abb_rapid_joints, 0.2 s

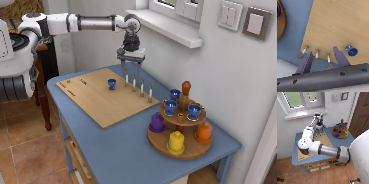R joints -61 96 89 100 -96 -90 -70, 747 98 150, 0 0 -100, -53 85 0, 57. Torso joints 610. Base. Camera 96 -630 644, 59 62 -51, 73 -68 3
MoveAbsJ [-61.1,95.7,88.6,99.7,-96.0,-90.3,-70.5], vmax, fine, tool0;
g_MoveTo 57.5;
Set_torso [610.0];
Set_base [0.0,0.0,0.0];

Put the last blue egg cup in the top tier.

MoveAbsJ [-65.1,95.0,90.4,96.8,-94.9,-88.8,-62.2], vmax, fine, tool0;
Set_base [-0.1,0.2,0.0];
